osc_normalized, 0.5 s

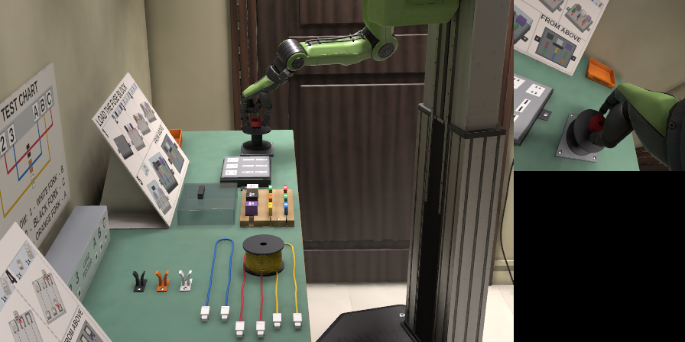R 353 -316 894, -1 0 -100, 87 -49 0, 19, tips 13 23 124, 16 69 126, 7 45 70, -10 41 62. Base. Camera 792 1608 1527, -21 -91 -37, -97 23 -2

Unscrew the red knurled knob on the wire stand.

[0.000, 0.000, 0.000, 0.000, 0.000, 0.000, 0.48, -0.001, -0.074, 0.009, -0.011, 0.074, 0.010, 0.000, 0.000, 0.000, 0.000, 0.000, 0.000, 0.000, 0.000, 0.000]
